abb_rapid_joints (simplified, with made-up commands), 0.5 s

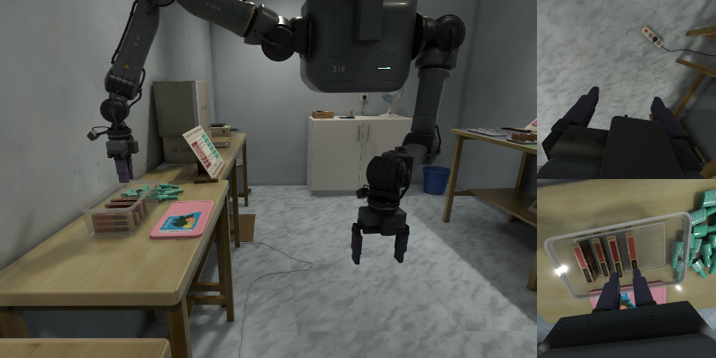R joints -25 119 -74 93 11 23 12, 79 -734 141, -2 -1 -100, -100 -1 2, 25. L joints 8 -6 -38 86 -1 -96 40, 391 -39 14, 0 0 -100, 0 -100 0, 94. Torso joints 441. Base. Camera 1020 -326 408, -96 4 -29, 5 100 -1
T_ROB_R: MoveAbsJ [-25.4,118.9,-74.2,93.3,11.4,22.6,11.8], v10, fine, tool0;
T_ROB_R: g_MoveTo 25.1;
T_ROB_L: MoveAbsJ [7.6,-6.2,-38.3,86.3,-1.2,-96.1,39.9], v10, fine, tool0;
T_ROB_L: g_MoveTo 94.0;
Set_torso [441.0];
Set_base [0.0,0.0,0.0];

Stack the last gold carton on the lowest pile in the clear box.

T_ROB_R: MoveAbsJ [-25.1,118.8,-89.7,105.6,20.0,11.9,1.9], v300, fine, tool0;
